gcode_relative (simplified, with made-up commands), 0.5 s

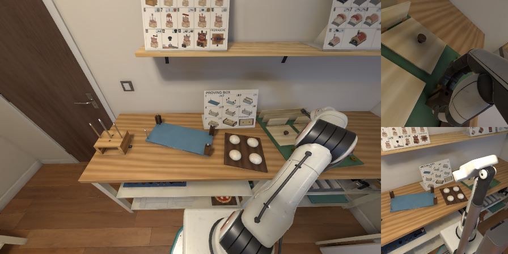R 554 -643 958, 0 -1 -100, 11 -99 1, 48, tips 21 32 177, 34 101 178, 9 101 178, -14 57 94, -30 55 84. Base. Head 0 44. Camera 24 154 1615, 72 0 -70, 0 -100 0

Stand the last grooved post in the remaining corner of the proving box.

G91 G1 X0.0 Y0.0 Z0.0 A0.0 B0.0 C0.0 S18.9
M100 (thumb) -0.6 8.1 0.0
M100 (index) 0.0 -11.3 0.1
M100 (middle) 0.0 -8.7 0.0
